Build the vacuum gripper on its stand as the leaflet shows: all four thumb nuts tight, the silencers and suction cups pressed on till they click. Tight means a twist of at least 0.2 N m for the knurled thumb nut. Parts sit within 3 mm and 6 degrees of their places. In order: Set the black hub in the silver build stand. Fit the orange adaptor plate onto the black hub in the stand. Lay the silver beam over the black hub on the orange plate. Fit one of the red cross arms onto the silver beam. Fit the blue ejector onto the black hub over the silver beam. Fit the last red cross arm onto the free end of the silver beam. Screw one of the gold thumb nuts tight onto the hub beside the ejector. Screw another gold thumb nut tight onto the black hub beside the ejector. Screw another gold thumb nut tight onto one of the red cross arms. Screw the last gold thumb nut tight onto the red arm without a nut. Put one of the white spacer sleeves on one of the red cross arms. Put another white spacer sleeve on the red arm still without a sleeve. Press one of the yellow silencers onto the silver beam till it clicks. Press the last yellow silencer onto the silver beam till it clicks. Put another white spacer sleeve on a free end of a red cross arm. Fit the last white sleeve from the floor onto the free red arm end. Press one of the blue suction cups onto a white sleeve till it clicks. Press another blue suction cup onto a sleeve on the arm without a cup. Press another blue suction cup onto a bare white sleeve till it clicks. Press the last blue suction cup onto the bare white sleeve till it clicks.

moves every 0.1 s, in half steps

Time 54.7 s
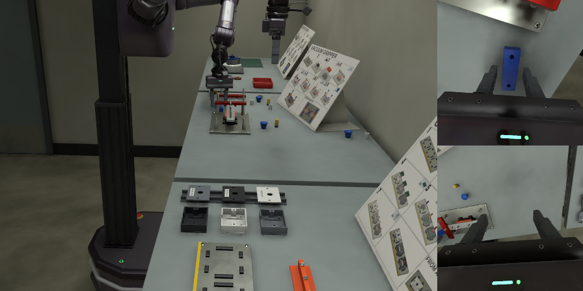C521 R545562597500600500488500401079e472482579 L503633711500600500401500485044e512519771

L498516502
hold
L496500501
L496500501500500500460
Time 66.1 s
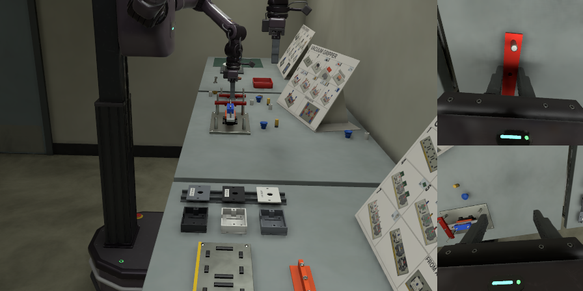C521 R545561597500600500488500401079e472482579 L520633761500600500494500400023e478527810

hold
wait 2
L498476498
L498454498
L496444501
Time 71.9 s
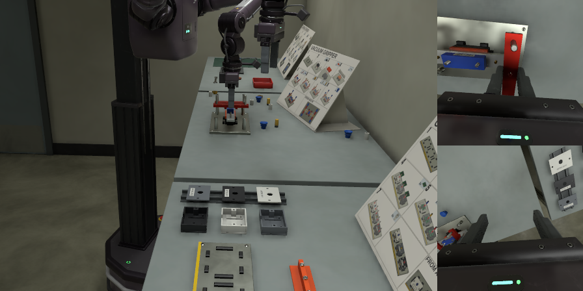C521 R536561561500600500462500407079e462483563 L514611639500600500497500400023e544513700

hold
hold
hold
L498498505
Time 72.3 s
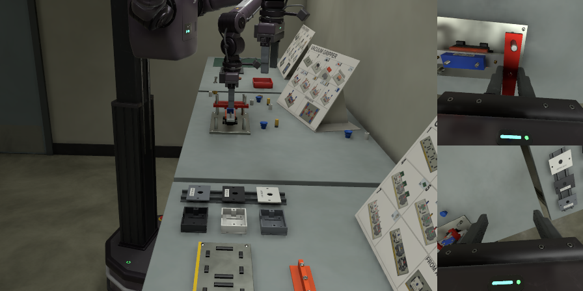C521 R536561561500600500462500407079e461483563 L514611639500600500497500400023e544513700

hold
hold
L498498501500498500500
hold
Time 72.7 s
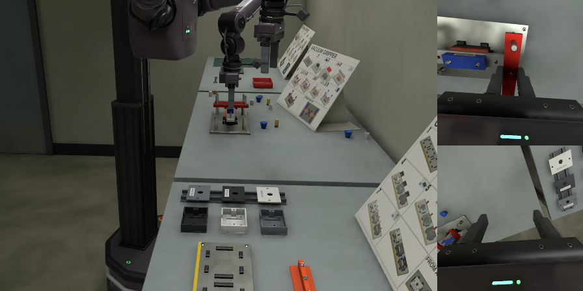C521 R536561561500600500462500407079e462483563 L514611639500600500497500400023e544513700

L498502501
L500512500
L500516500
L498512501
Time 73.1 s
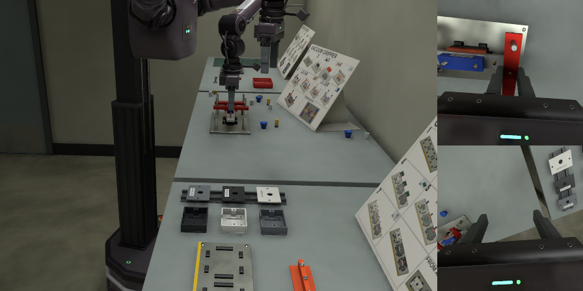C521 R536561561500600500462500407079e462483563 L514614639500600500497500400023e544515699

L498508501
L499508503
L499506503
hold
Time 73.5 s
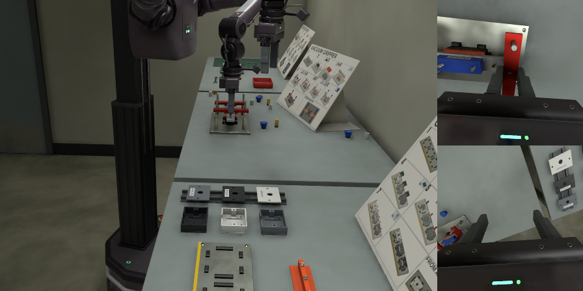C521 R536561561500600500462500407079e462483563 L514616639500600500497500400023e544516699

hold
hold
L497514504
L497528504
L498526501
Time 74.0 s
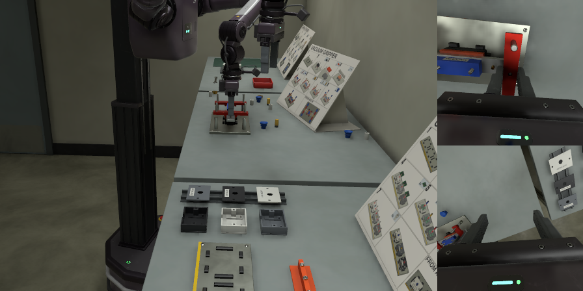C521 R536561561500600500462500407079e462483563 L513619639500600500497500400023e544518698

L501518502498500501510
L499508503498500501509
hold
hold
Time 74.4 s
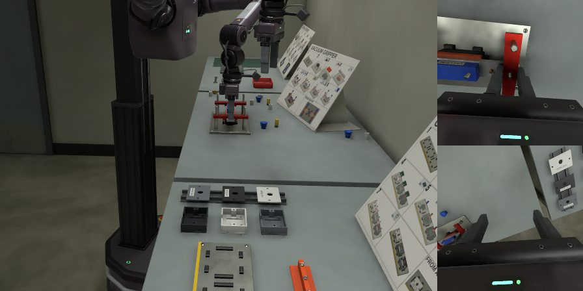C521 R536561561500600500462500407079e462483563 L514621639500600500497499400030e544520698

L499500503
hold
hold
hold
L499482503
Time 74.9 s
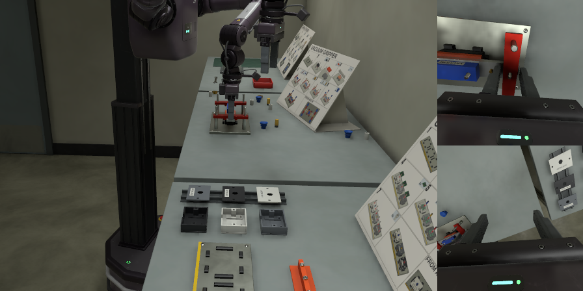C521 R536561561500600500462500407079e462483563 L514621639500600500497500400032e544520698

L501462506500496500500
L508456521500490500500
L519460542500486500500
L533464566500486500500
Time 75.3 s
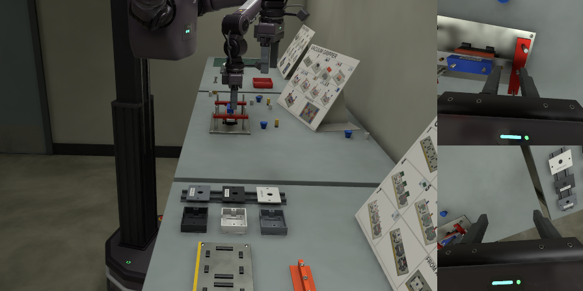C521 R536561560500600500462500407079e462483563 L517612645500600500505500400032e546515705

L545470585500488500503e518472589
L548474592500492500500
L548478597500494500500
L548482597
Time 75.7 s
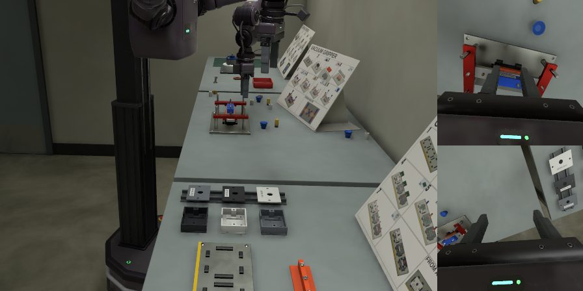C521 R536561561500600500462500407079e462482563 L528607665500600499511499401035e549510727

L548484597502498499500
L548486599502498499500
L548488599e471492611
L548490599e463496604
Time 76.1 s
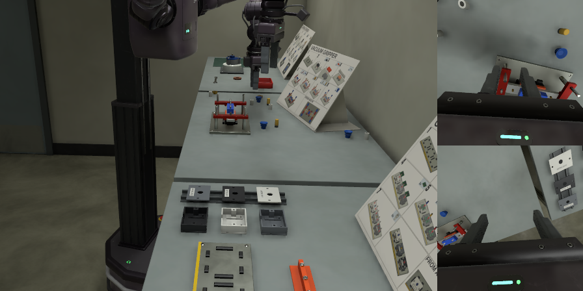C521 R536561561500600500462500407079e461483562 L539604687500600499512499401035e544508753

L548490599e455502598
L547492602e450508592
L548492599500500500503e446514585
L548494599e446518574
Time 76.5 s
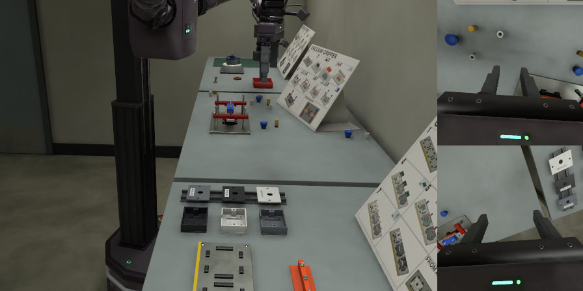C521 R536561561500600500462500407079e461483562 L550602709500600499512499401035e533510775

L548496599502498499500e448520562
L548496599502496499500e450518552
L548498597502494499500
L548502597502492499500
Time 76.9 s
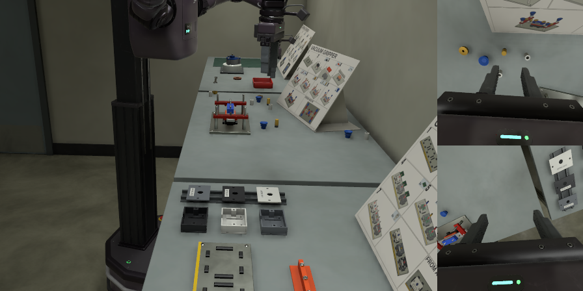C521 R536561561500600500462500407079e462483563 L561602730500600499516499401038e521515788

L551504597502490499500
L552508595500484500500
L553512592500476500500
L551518584502470499503
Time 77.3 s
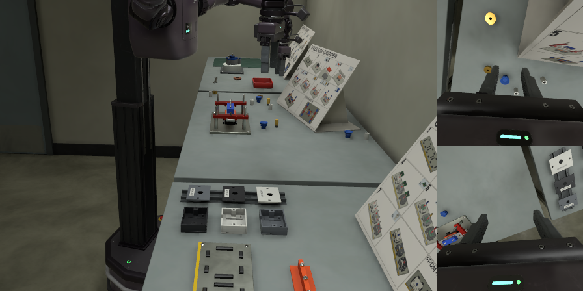C521 R536561561500600500462500407079e462483563 L573605751499600499530499405038e514519793

L548524574502466499500
L544528561502462499500
L538532548501462497500e521492485
L531538536501462497500e523492484
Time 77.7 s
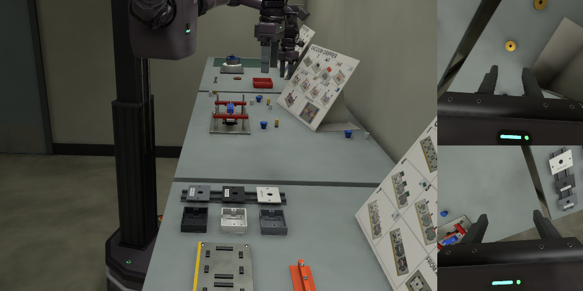C521 R537561561500600500462500407079e462483563 L583612765500600499556499417041e517520791

L527542527502464499500e529506481
L515544517500474500500e522520487
L508538507499484498500
L501520502502492499500
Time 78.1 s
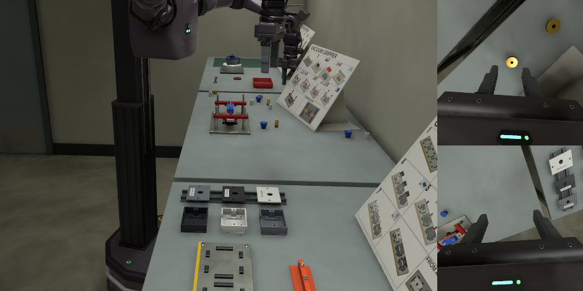C521 R537561561500600500462500407079e461483562 L586621768500600499570500428041e521522789

hold
hold
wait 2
L497498499
L496498497
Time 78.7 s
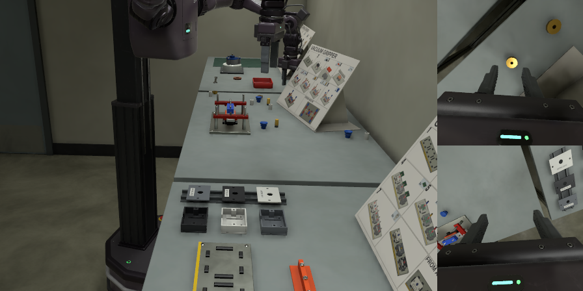C521 R536561561500600500462500407079e461483562 L586621768500600500570500428041e521522788

hold
hold
hold
L498516496
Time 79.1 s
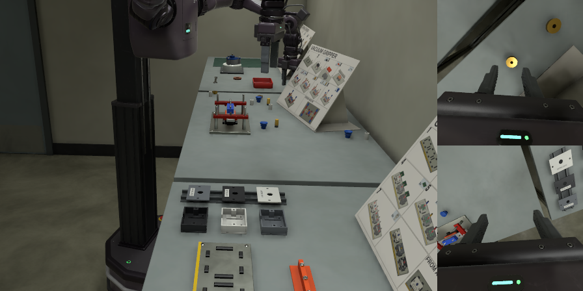C521 R536561561500600500462500407079e462483562 L586622767500600500570500428041e521522789

L500536496499498498500
L500542496
L501540497
L499536498
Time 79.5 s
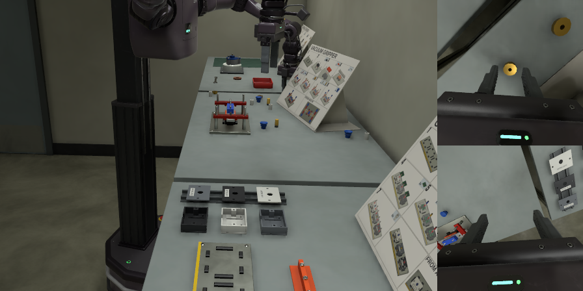C521 R537561561500600500462500407079e462483563 L587631767500600500570500429041e524525787

L497528499
L496516500
hold
hold
L497496499500500500460
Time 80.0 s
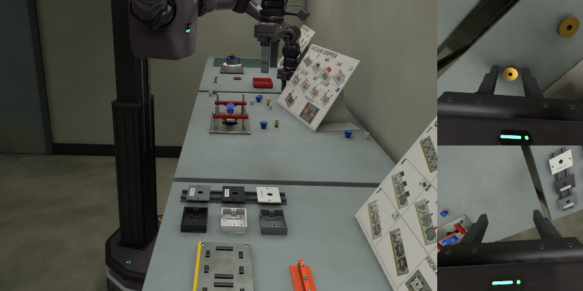C521 R536561561500600500462500407079e461482562 L586634767500600499570499429041e525526786

hold
L499498498
hold
hold
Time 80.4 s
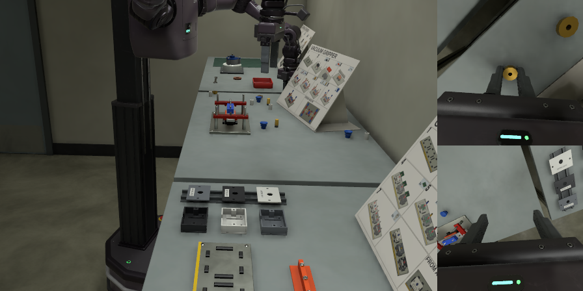C521 R536561561500600500462500407079e461483562 L586634766500600499570499429023e525526786

hold
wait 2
L498476501
L498452501
L497426499
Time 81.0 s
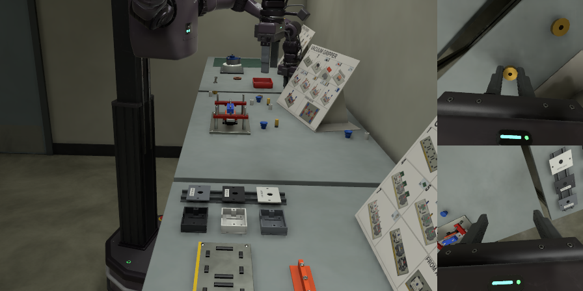C521 R537561561500600500462500407079e461482562 L587628767500600499570499429023e523525787

L495410498500496500500
L494400496501490502500
L493398495501486502500
L489412492500480500500
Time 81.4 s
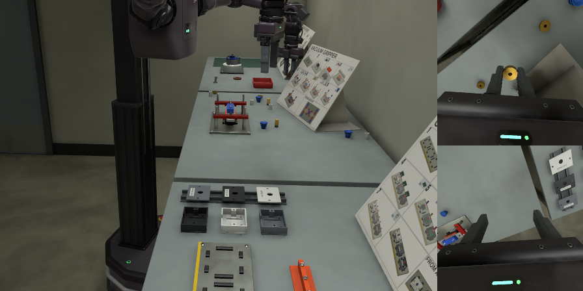C521 R536561561500600500462500407079e461482562 L586606766501600500576499435023e518521790

L485432488500476500500e496482500
L483442484501474502500e500466496
L477452476501464502500e496462497
L464468464498452501500e493468499
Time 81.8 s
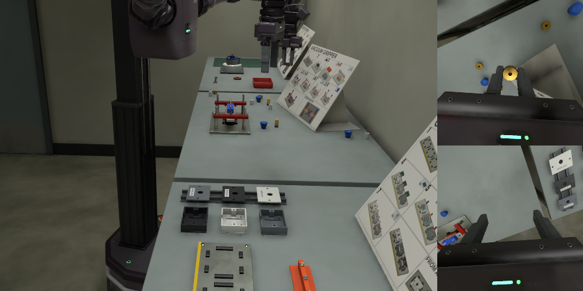C521 R537561561500600500462500407079e462482563 L581595762500600500590500456023e515516792

L451498451498442501500e487492506
L443524439500436500500e494508505
L442540433500438500500e501510502
L443546430498444501500e509504496
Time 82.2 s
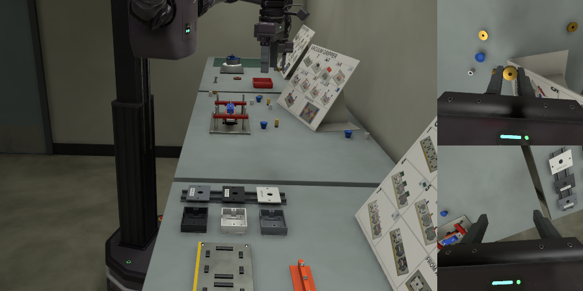C521 R536561561500600500462500407079e462482563 L570601748501600500600499501023e513516793

L442542424498452501500e519496488
L442534420498458501500e527496482
L440520416498466501500e536498473
L441508413500474500500
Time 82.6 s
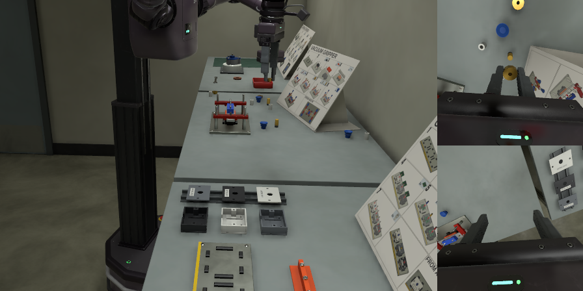C521 R536561561500600500462500407079e462483563 L557608730500600500595500530023e518516790

L443498412500480500500
L444492412498486501500
L444488412498490501500
L444486412498492501500e555470432
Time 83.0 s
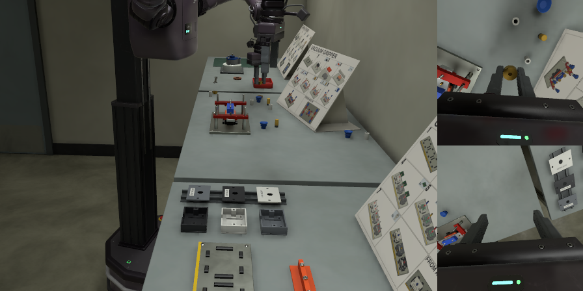C521 R536561561500600500462500407079e462483563 L545606710500600500592500540023e529512780

L443486412498494501500e554470421
L441486413498494501500e550468412
L437490415500492500500e547472402
L438494417500492500500e543482398
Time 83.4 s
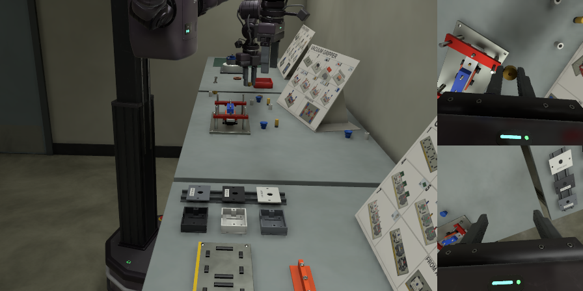C521 R536562561500600500462500407079e462483563 L532604691501600500590499544023e540504760

L435502419498492501500e536494394
L435508421498490501500
L440514429498488501500
L447518439498488501500
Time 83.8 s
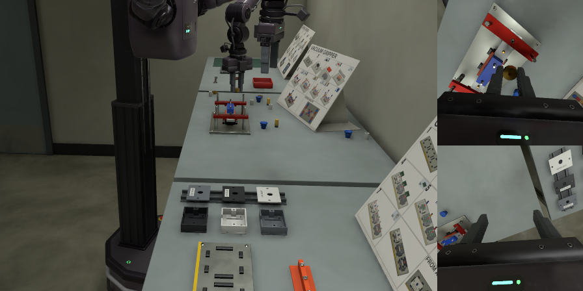C521 R536562561500600500462500407079e462483563 L518606674500600500586500551023e547505736

L461520457500488500500
L477522476500488500500
L488514490498492501500
L496504500
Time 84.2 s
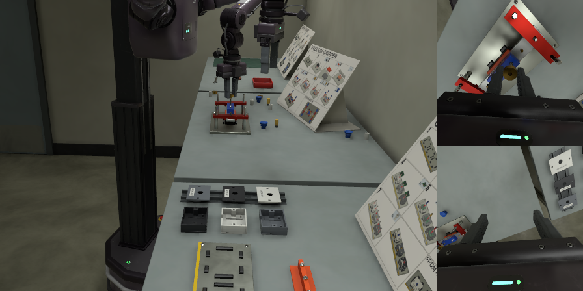C521 R536561561500600500462500407079e462483563 L514610668500600500582500557023e549509725

hold
hold
hold
hold
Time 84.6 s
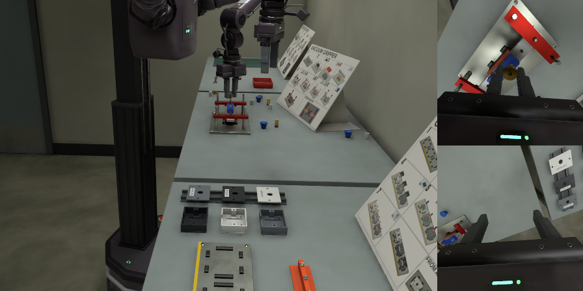C521 R536561561500600500462500407079e462483563 L514610668500600500582500557023e549509725

L500500504
L501500506
hold
hold
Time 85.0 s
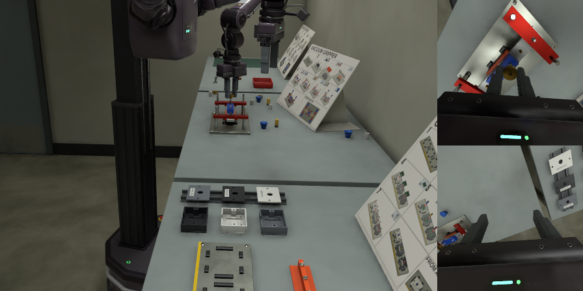C521 R536561561500600500462500407079e461483563 L514610669500600500582500557023e549509726

hold
L498508501
L498514501e501504493
L497514504
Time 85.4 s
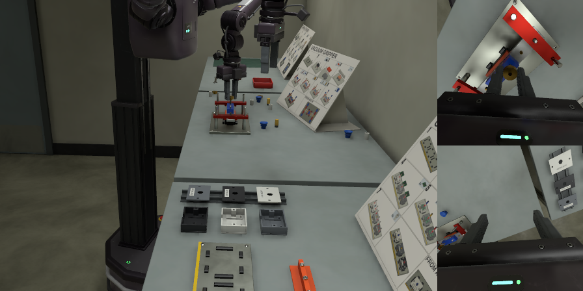C521 R536561561500600500462500407079e462482563 L514612669500600500582500557023e549510725

L499510503
L499510503
L499508503
L498504501
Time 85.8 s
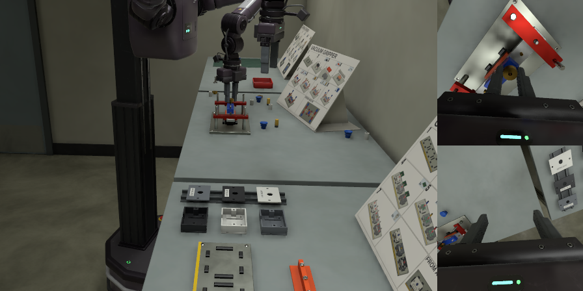C521 R536561561500600500462500407079e462482562 L514615669500600500582500557023e549511724

hold
hold
hold
L497504504
L497506504500502500500
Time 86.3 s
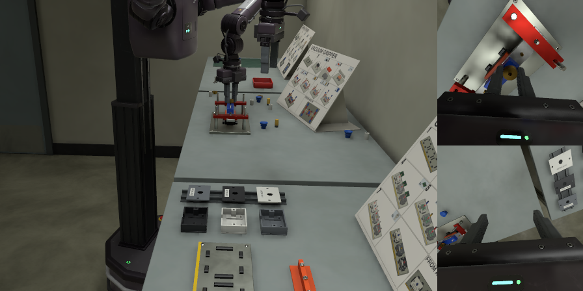C521 R536561561500600500462500407079e462482562 L514615669500600500582500557023e549512724

L499504503500516500500
L499502503500536500500
L499502503500566500500e496486493
L499502503500594500500
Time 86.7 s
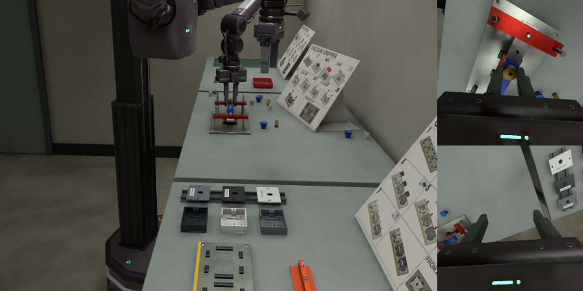C521 R536561561500600500462500407079e462482562 L514615669500600500598500522023e549510723

L499502503500606500500
L499502503500608500500e492476488
L499502503499608498500
L499502503499608498500
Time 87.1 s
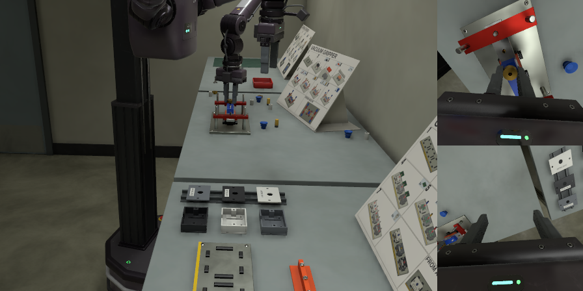C521 R536561561500600500462500407079e462482562 L514615669500600500583500444023e547505721

L499502503499608498500e488472486
L501502502499608498500
L501502502501608497500
L501502502499608498500
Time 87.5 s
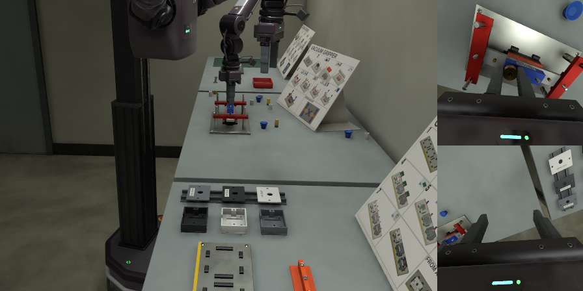C521 R536561561500600500462500407079e462483563 L514616669500600500515500401023e545499718

L501502502500608500500e487474484
L501502502500608500500
L501500502499608498500
L498500501499608498500e485476483
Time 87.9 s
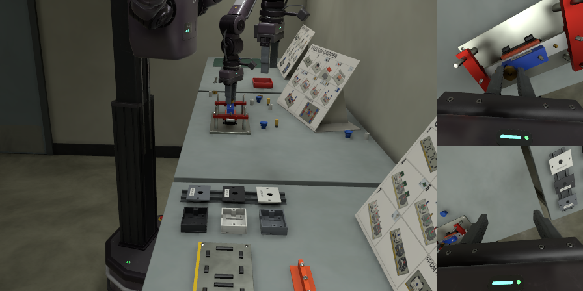C521 R536561561500600500462500407079e462482563 L514616669500600500437500422023e542494715

L498500501500608500500
L498500501500606500500e482476482
L498500501498608501500
L498500501500608500500e479478481
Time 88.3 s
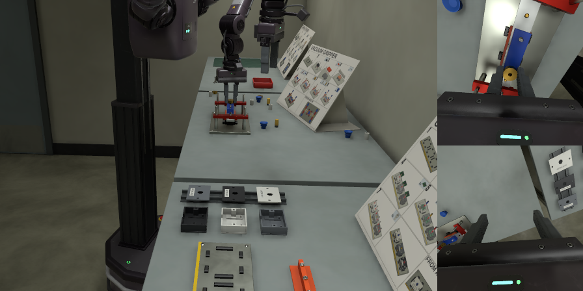C521 R536561561500600500462500407079e462483563 L514616669500600500400500493022e538488711

L498500501499606498500
L498500501500606500500
L498500501500608500500e478478478
L499500503500608500500
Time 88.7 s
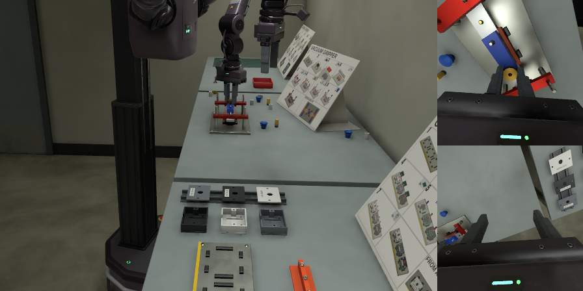C521 R536561561500600500462500407079e462483563 L514616669500600500427500568022e533483706

L499500503500606500500
L499500503500606500500
L499500503499608498500e490494489
L499500503499600498510
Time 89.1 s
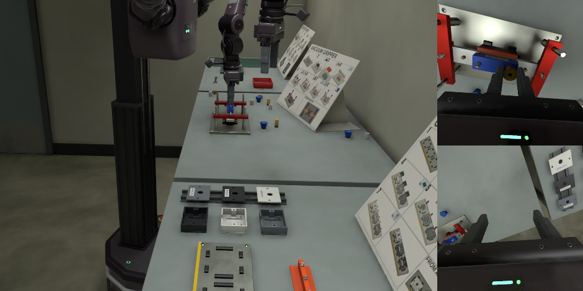C521 R536561561500600500462500407079e462482563 L514616669500600500500500600022e529480703

L499500503500554500509
L499500503500500500500
L499500503500448500500
L499500503500410500500
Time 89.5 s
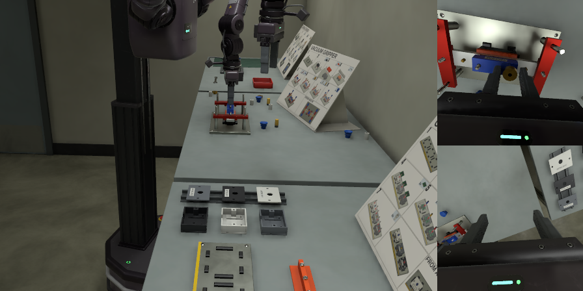C521 R536561561500600500462500407079e462482563 L514616669500600500487500599031e529480703

L499500503498394501500
L498500501498392501500
L496500502500392500500
L498498501500392500500e519522515
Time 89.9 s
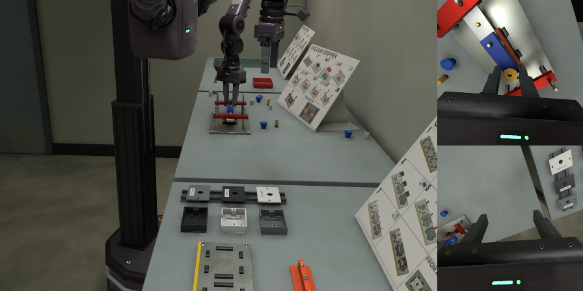C521 R536561561500600500462500407079e462482563 L514616669500600500418500557031e536486708

L499498503500394500500
L499498503500392500500
L499500503500392500500
L499500503500392500500e516524514
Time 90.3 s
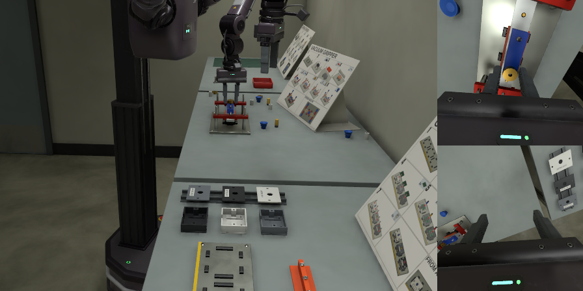C521 R536561561500600500462500407079e462482563 L514616669500600500402500479031e540491713

L497500504500392500500
L496500502500392500500
L498500501500394500500e515526512
L499498503500394500500
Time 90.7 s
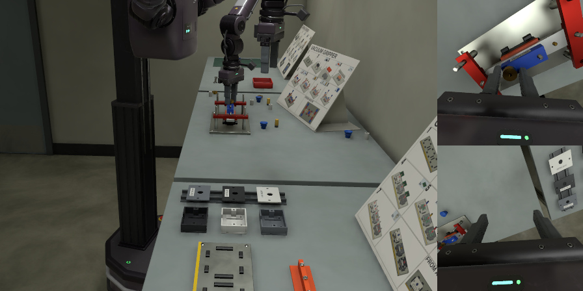C521 R536561561500600500462500407079e462482563 L514616669500600500449500414031e544497716

L499498503500392500500e512522514
L499500503500392500500
L499500503500392500500
L499500503500392500500e510524511
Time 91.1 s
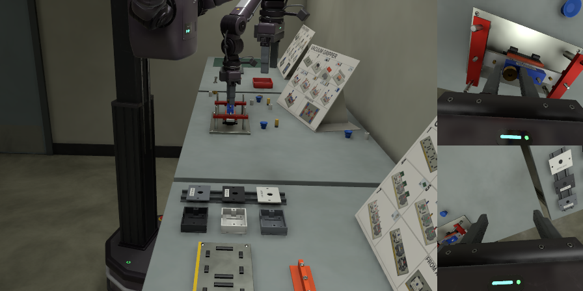C521 R536561561500600500462500407079e462483563 L514616669500600500530500405031e546503720

L498500501500392500500
L496498502500392500500
L497498504500394500500e506520513
L499500503500392500500
